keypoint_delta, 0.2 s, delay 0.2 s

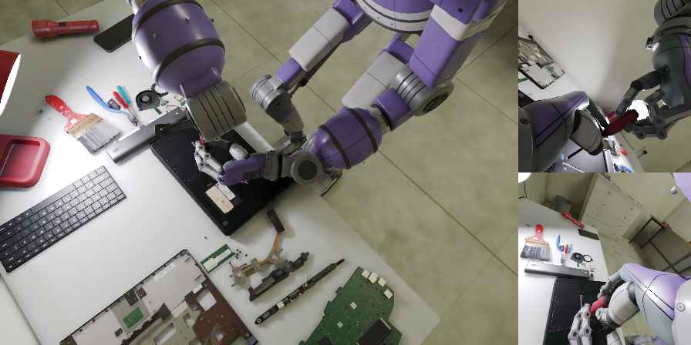R -60 631 411, 0 100 -4, -15 4 99, 12, tips 15 33 124, 24 62 125, 6 60 125, -10 41 58. L -67 681 410, -80 2 60, 60 5 80, 10, tips 16 -30 125, 21 -54 126, 4 -55 125, -10 -35 99. Base. Camera 788, 7 89 45, 100 -8 0

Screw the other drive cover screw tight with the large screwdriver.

R499503500494500512506499488t501516495i498490497m500493497r500502498 L500500500497500496502500503t500500500i500500500m500500500r500500499 B500500500
